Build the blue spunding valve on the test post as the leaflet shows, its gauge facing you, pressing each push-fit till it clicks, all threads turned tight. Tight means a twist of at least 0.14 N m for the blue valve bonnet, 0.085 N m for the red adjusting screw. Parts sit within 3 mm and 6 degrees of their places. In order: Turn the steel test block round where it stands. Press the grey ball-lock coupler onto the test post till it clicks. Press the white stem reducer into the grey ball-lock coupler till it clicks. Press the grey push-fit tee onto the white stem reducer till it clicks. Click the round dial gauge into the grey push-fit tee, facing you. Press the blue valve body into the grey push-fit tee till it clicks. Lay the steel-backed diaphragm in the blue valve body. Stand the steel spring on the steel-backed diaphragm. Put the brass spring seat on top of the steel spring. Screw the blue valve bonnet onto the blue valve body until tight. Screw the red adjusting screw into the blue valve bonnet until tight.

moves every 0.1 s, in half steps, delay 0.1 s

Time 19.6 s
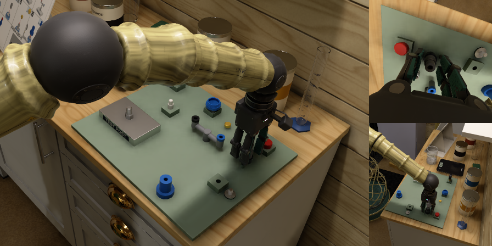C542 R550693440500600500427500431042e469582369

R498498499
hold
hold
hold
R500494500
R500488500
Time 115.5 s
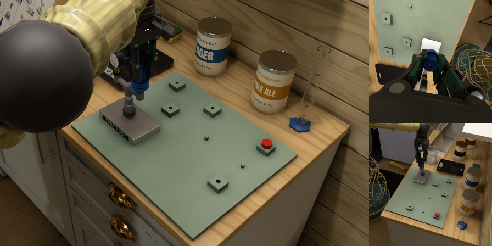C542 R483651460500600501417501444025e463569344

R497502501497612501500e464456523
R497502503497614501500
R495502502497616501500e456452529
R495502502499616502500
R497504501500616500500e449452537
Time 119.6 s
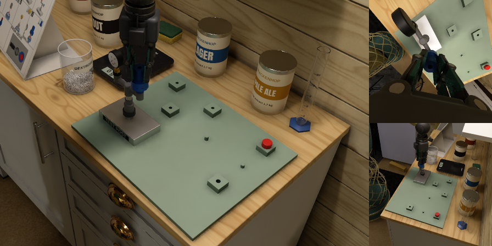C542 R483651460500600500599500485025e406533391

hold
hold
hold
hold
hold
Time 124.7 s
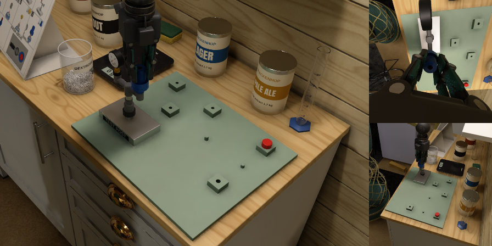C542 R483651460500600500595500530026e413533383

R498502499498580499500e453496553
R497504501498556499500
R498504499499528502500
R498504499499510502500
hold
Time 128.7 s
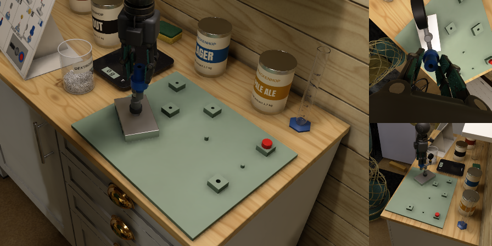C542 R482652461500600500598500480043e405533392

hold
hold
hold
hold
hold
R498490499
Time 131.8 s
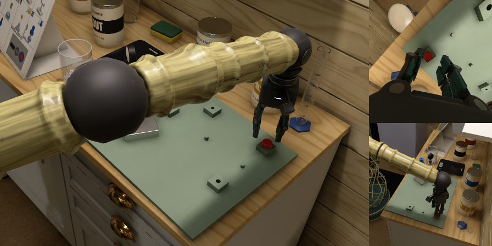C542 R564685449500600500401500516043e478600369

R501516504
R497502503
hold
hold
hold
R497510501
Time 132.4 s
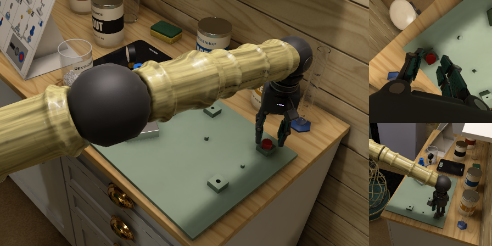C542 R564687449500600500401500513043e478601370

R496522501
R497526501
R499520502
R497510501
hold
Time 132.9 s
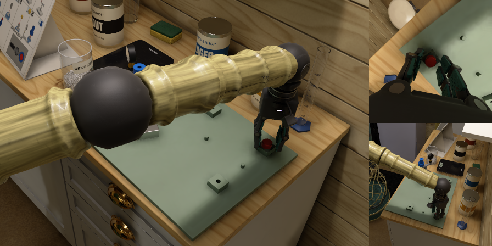C542 R564693449500600500401500513043e478603370

R498498499
R498498499500500500476
hold
hold
hold
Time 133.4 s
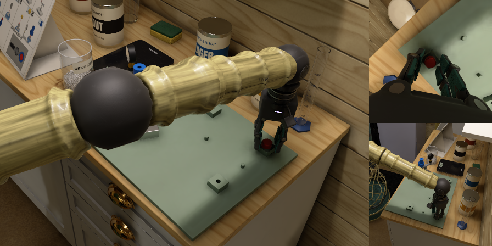C542 R564693449500600500401500513023e478603370

hold
hold
R499492502
R499482502
R497470501
R494462500500494500500e498488489
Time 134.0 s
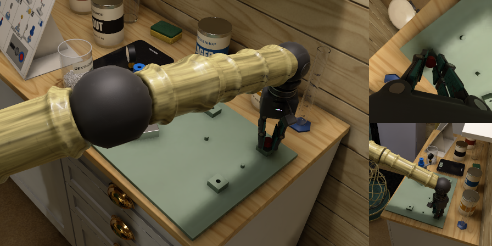C542 R564689449500600500401500513023e478602370

R473446503500472500500e494474475
R451434506500446500500e491460461
R429434509500424500500
R415440512500410500500
R411446513500406500500
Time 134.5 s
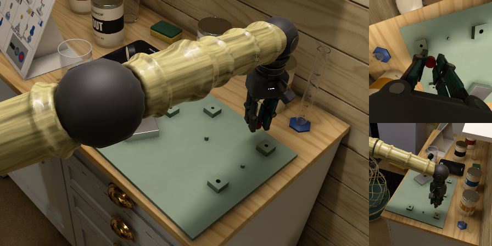C542 R550674451501600501408501461023e475592359

R411446511499404502500e492476451
R411446511499402502500e495484456
R412446513499402502500e494486462
R410446515499402502500e493486466
R411446513499404502500e492486469
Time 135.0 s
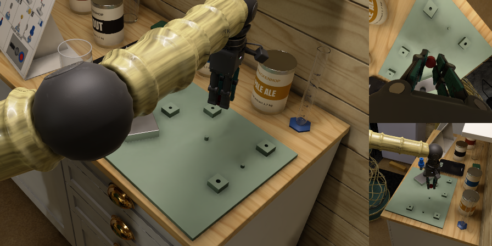C542 R526660455501600500474501403023e473586348

R411446511499404502500e494490475
R411446511499404502500e495490479
R411448513499402502500e495492483
R412448513499402502500e496494488
R411448513499402502500e496494492
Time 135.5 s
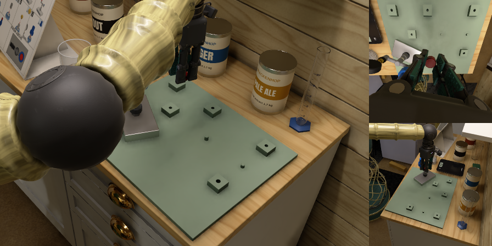C542 R503646458500600500560500420023e471583342

R412452513499404502500e495492496
R419466512499412502500e498498499
R428482511499424502500e502502501
R452504509499448502500e506508502
R477520505499474502500e510518501
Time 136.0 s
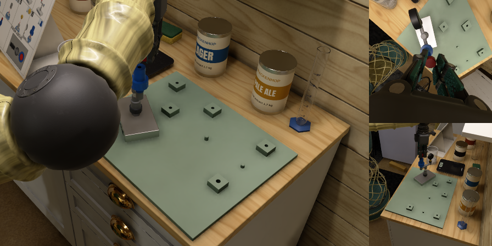C542 R483638460500600500598499481023e471582341

R493518502e509518499
hold
R498498499500500500500
hold
R499500502
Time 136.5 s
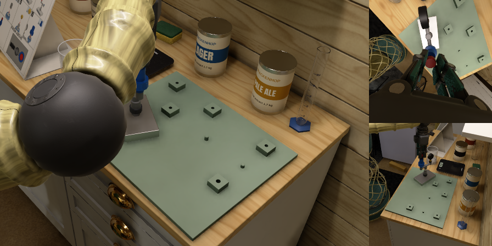C542 R483641460500600499599500485023e472584341

hold
hold
hold
R497506503
R498514506
R499520504
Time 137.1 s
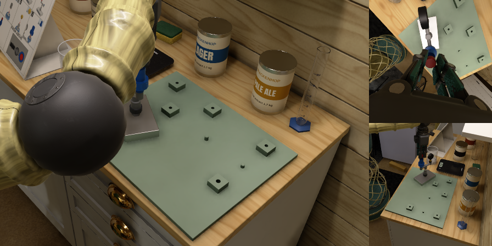C542 R483642461500600499599500485023e473585342

R499518502
R498510499
hold
hold
hold
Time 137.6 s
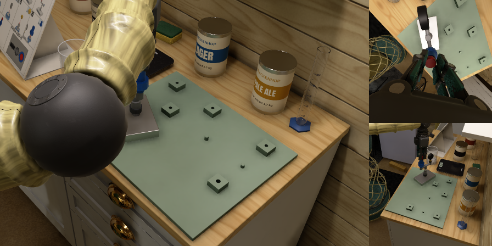C542 R483644461500600500599500485023e473585342

R499506502500544500500
R499506502500588500500e489482500
R499506502500606500500
R499506502500606500500
R499506502500608500500e485474501
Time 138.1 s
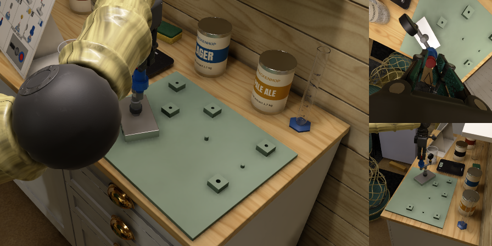C542 R483644461500600500573500431023e470580342

R499506502500610500500
R499506502500608500500
R499506502500608500500e479466505
R499506502500608500500
R499506502500612500500e476464508
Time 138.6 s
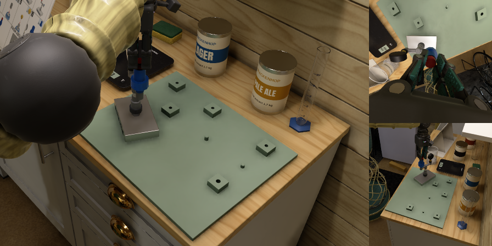C542 R483644461500600500482500402023e464571343

R499506502500614500500
R499506502498614499500e469458516
R499506502498612499500
R499506502500612500500
R499508502500614500500e458452523
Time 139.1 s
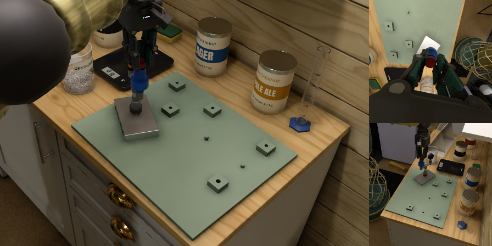C542 R483644461500600500406500465023e455559347

R499508502498616499500e456454529
R499508502498618499500e450452533
R499508502498620499500e444450537
R499508502498620499500e440448544
R499508502500620500500e436450549
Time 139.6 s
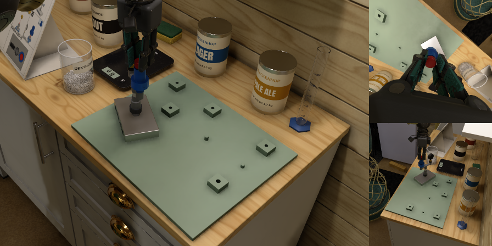C542 R483644461500600500425500566023e441546356

R499508502500618500500e432454554
R499508502498618499500e431458558
R499508504498620499500e430464564
R499508502500620500500
R499510502500618500500
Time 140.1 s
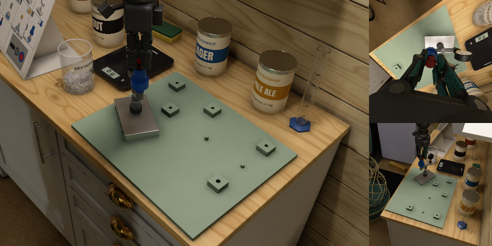C542 R483644461500600499514500599023e426537368

R499510502500618500500e427480574
R499510504500618500500e429486574
R499510504500620500500e429492579
R499510502497616501500e431498580
R499510502500598500500e444502569
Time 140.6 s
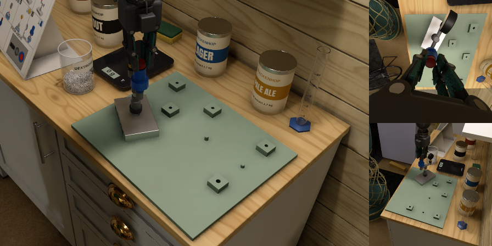C542 R483644461500600500597500523023e403531390

R499510502500572500500e459504551
R499510502500542500500e479506531
hold
hold
hold
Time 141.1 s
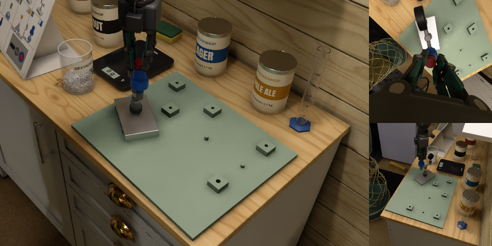C542 R483644461500600500598500478023e397532397

R499506504
R499502504500500500514
hold
hold
hold
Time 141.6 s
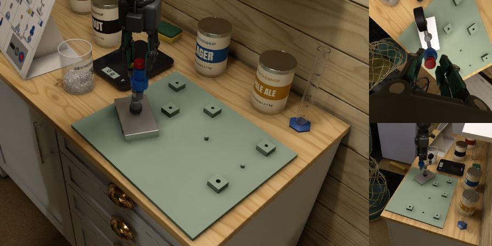C542 R483644461500600500598500478037e397532397

R498498499500492500500
R498500499500452500500
R500502500500408500500
R501502498502386501500e572500422
R501500498502384501500
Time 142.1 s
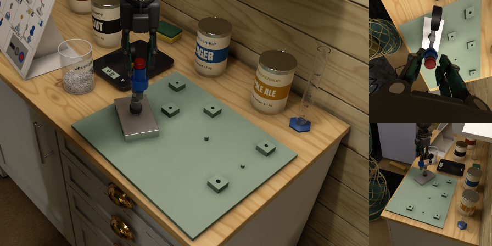C542 R483644461500600500594500535037e407532387

R500498500500384500500e576512423
R497498501500382500500
R500498500502382501500
R501500498502382501500e577532432
R500500500500384500500
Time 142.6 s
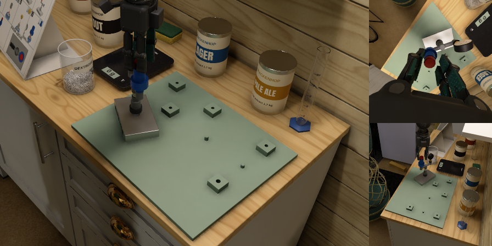C542 R483644461500600500512500599037e427537367

R499500502500384500500e571542443
R497500501500384500500
R498500499500382500500e569550450
R500498500500382500500
R500500500499384502500
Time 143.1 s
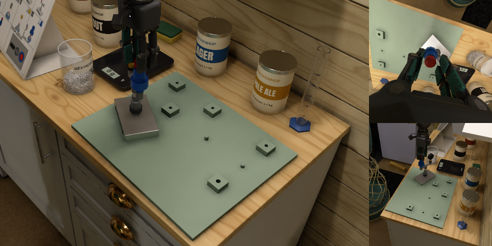C542 R483644461501600500417501556037e445549354

R498500499499384502500e557554465
R497500501502384501500
R500500500502384501500
R500500500500388500500e543550479
R497500501500388500500
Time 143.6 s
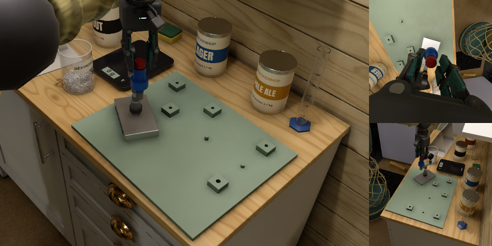C542 R483644461500600500411500454037e458563346

R498500499500388500500
R500500500500388500500e533544486
R497500501502390501500
R499500502502390501500
R500498500500392500500e524536494
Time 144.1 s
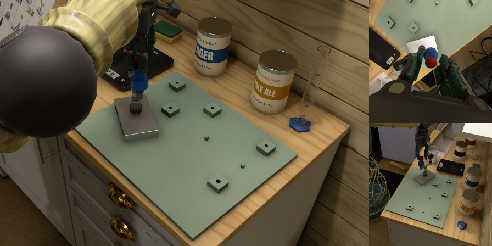C542 R483644461500600501494501400037e466574343

R498500499500392500500
R497500501500394500500
R499500502500394500500e518532498
R498500499500394500500
R498500499500398500500
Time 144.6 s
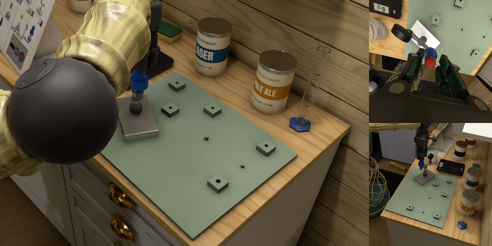C542 R483644461500600500581500441037e471582342

R498498499500414500500e513524498
R497498501500438500500
R499500502500466500500
R499500502500490500482
hold
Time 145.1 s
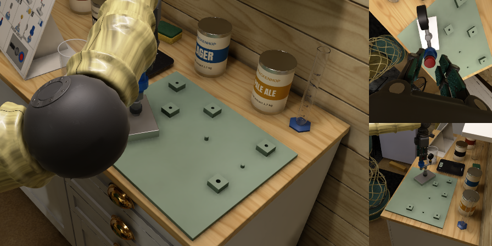C542 R483645461500600500599500485035e473586342

hold
R498498499500500500500
R498498499500510500500
R500498500500548500500
R500498500500586500500e489480500
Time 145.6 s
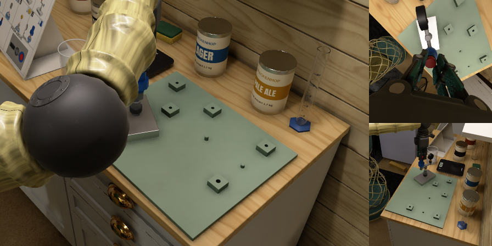C542 R483645461500600500596500470023e472585342

R497498501500604500500
R497498501500608500500e485472501
R497500501500606500500
R499500502500606500500e482472502
R500500500500606500500
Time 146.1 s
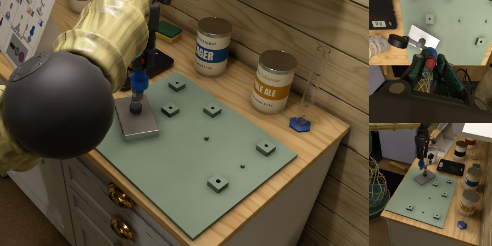C542 R483645461499600500528500404023e468577343

R499500502500606500500
R497500501500608500500e476464506
R497500501498610499500
R500500500500610500500e473462510
R499500502500612500500
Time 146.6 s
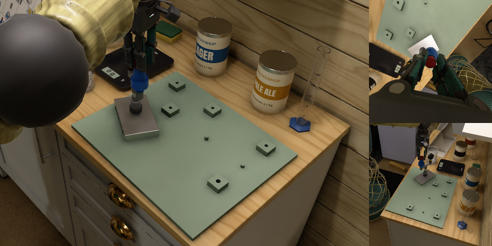C542 R483645461500600500434500425023e461567345

R499500502500612500500e467458516
R497500501498612499500
R497500501498612499500e460454522
R499502502498614499500
R499502502498616499500e451450531
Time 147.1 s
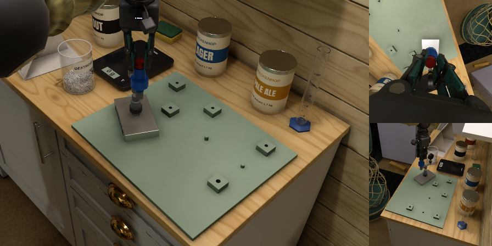C542 R483644461500600500402500521023e451554350

R499502502498616499500
R499502502498618499500e442450539
R499502502500616500500
R499502502500616500500
R497502501498618499500e432458554
